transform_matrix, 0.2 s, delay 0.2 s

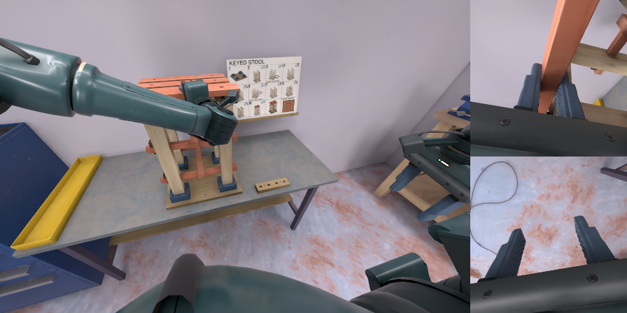R 198 -428 350, 0 -1 -100, 97 -24 0, 61. L 585 -2 479, 95 30 2, 2 0 -100, 18. Base. Head -15 41. Camera 109 -22 632, 73 -20 -65, -26 -97 0
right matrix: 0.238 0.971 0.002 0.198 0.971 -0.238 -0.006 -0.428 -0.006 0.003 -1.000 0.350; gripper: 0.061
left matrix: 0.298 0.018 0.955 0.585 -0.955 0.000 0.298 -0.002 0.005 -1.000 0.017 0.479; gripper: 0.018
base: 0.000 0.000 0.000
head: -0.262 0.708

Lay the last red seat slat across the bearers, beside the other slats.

right matrix: 0.238 0.971 0.000 0.199 0.971 -0.238 -0.006 -0.428 -0.006 0.002 -1.000 0.350
left matrix: 0.298 -0.016 0.955 0.584 -0.955 0.000 0.298 -0.002 -0.004 -1.000 -0.015 0.455; gripper: 0.001
